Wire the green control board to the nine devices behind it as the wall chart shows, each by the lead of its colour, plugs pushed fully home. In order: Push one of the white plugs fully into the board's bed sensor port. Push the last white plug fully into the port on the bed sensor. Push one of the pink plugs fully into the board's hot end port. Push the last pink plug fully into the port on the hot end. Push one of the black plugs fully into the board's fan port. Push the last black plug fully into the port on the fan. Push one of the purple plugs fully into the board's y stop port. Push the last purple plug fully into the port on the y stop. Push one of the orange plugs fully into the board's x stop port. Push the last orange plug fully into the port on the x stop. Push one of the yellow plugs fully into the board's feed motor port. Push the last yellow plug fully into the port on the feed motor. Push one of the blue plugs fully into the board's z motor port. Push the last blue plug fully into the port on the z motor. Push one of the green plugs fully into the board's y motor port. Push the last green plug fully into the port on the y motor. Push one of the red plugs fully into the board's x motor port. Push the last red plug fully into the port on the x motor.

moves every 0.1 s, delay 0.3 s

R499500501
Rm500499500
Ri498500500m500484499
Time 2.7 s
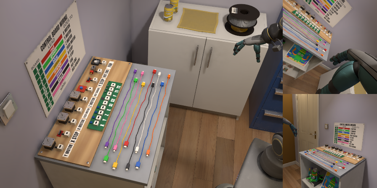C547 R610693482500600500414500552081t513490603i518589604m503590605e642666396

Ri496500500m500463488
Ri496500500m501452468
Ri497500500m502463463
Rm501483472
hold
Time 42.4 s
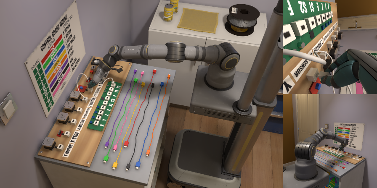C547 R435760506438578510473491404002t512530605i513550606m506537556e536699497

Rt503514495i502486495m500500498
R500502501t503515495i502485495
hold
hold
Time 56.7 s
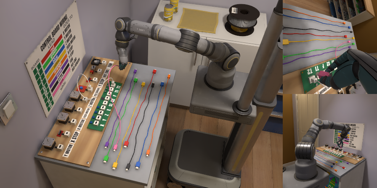C547 R471738513466592519511524403003t513529605i513550606m505537556e548678490

R484517485489515518500t501512496i502488496
R487523488489514518500m500500499e506498491
R491532492490513517500
R495539496492511514500
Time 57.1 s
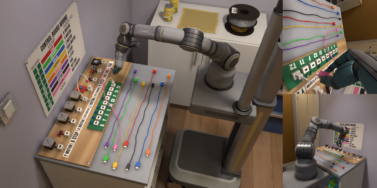C547 R465740508453587515494514401002t513529604i513550606m505537554e551675488

R498541499495508509500
R500538501
R501527501t501508498i501491497
Rt501505499i501494498
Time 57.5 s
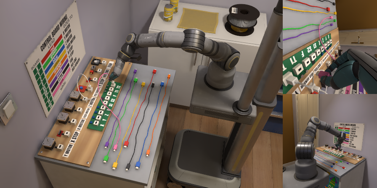C547 R461751505439578514478500402002t513529604i513550606m506537553e551677486

Rm500500501
Rm500500502
R500500501
hold
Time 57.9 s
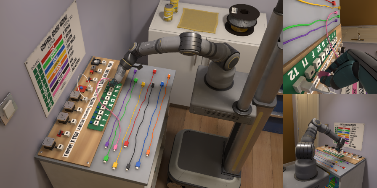C547 R462758505438578514477499403003t514528605i513549606m506537553e549680486

R500500501500500501500
R500503501501500502500t500507498m500500501
R501506501502499503500
R501507501502500503500
R500506501500501502500
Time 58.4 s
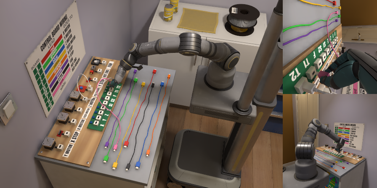C547 R462758505438577514477499403003t514528605i513549606m506537555e549680486

R500505500499506501500
R500503500498509501500
R500503501498502501500
R501503503498493501500t501508498i501492498m500500499
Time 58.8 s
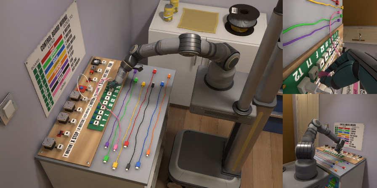C547 R462760505436575515476500403003t513528605i513550606m506537556e548680485

R500503503498493501500t502509497i501491497
R500503502498498500500t503510497i502489497m500500498
Rt503511497i502488496
Rt502512496i502487495m500500498
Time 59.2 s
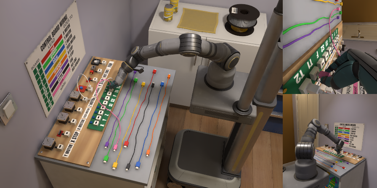C547 R462761505435575514476497403002t512529604i513550606m506537555e548681486

Ri502486495
Rt503513496
hold
hold
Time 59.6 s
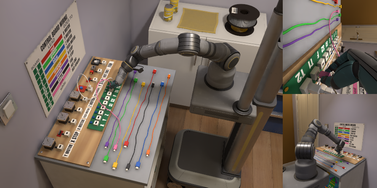C547 R462761505435575513475496403002t512529604i513549606m506537553e548681487

R500502501498504500500t503514495i502485494e500502496
R501503501497507500500
R501504501496508500500i503485494
R501504502497507500500
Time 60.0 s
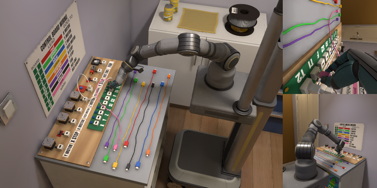C547 R462761505435575514475496403002t512529604i513550606m506537553e548681486

R500505502497502501500
R500505502498498501500
R500505502498497500500
hold
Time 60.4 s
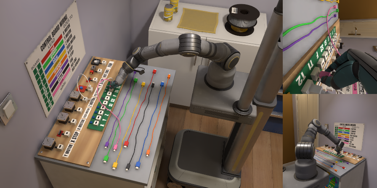C547 R462761505436575515468492406001t512530604i514550606m506537553e548680485

hold
Rt505513495
hold
hold
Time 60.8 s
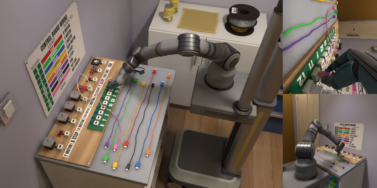C547 R462762505435575513470490405001t512530604i514550606m506537553e547681486

R500505502499499500500t505517494i502481493
R500506502497499501500t505518493i503481492
R500508502
R499509502497500500500
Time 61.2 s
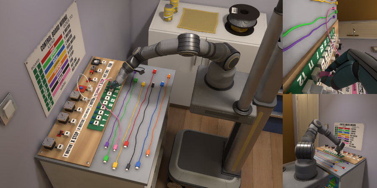C547 R462762505435575512470490405001t513530604i514550606m506537553e547681487

hold
hold
hold
hold
